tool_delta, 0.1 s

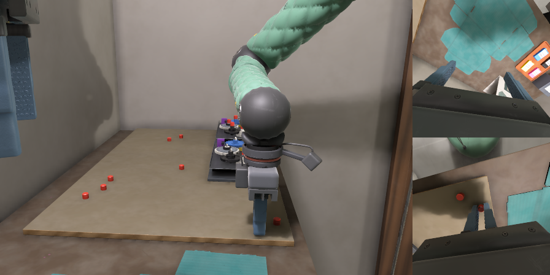R 97 326 595, 0 100 0, -8 0 -100, 13. L -149 60 275, 0 100 0, 34 0 -94, 110. Base. Camera 1153, 0 26 97, 100 0 0

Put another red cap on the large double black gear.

R500499496500500500487 L500500500500500500500
